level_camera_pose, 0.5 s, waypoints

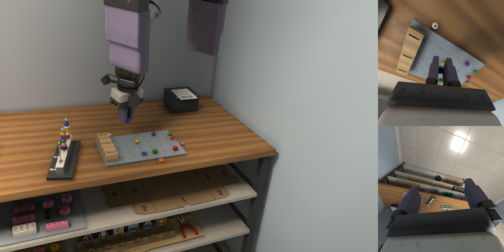R -12 82 342, 0 100 0, -62 0 -78, 94. L -173 511 1107, -9 99 9, 71 0 70, 13. Base. Camera 610, 3 43 90, 100 -8 0
R497521335500600500438500422094 L457628527491599509571500570013 B500500500

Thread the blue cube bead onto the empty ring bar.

L446625512514599492552500585000
